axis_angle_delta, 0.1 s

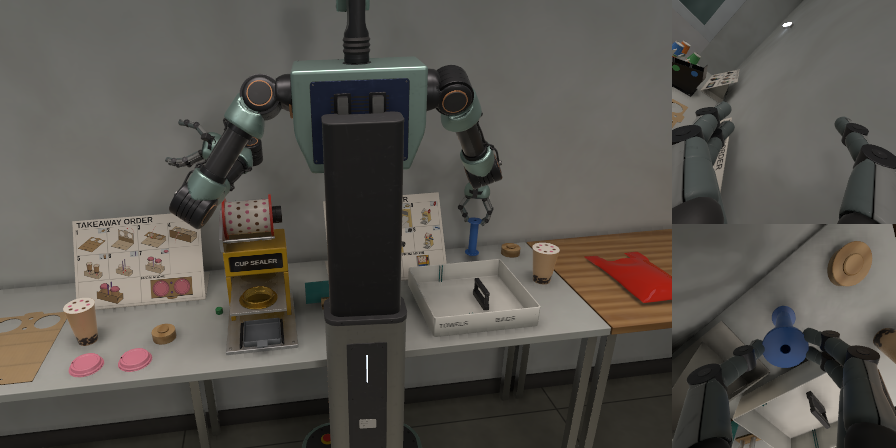R 506 -455 921, 1 0 -100, -45 -89 0, 42, tips 0 -29 145, 12 28 146, -12 31 146. L 333 534 1303, 22 97 10, 66 -22 72, 115, tips 0 67 145, 12 -65 147, -12 -65 147. Base. Camera -1314 91 1760, 91 -2 -42, -3 -100 -3

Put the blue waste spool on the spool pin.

right position: -1.3 0.2 3.8; rotation: 0.87 0.46 0.17 3.0; gripper: 2.7; thumb: 0.0 3.0 -1.2; index: 0.0 -2.4 -0.7; middle: 0.0 -2.6 -0.8
left position: 0.0 0.0 0.0; gripper: 11.5; thumb: 0.0 0.0 0.0; index: 0.0 0.0 0.0; middle: 0.0 0.0 0.0
base: 0.0 0.0 0.0
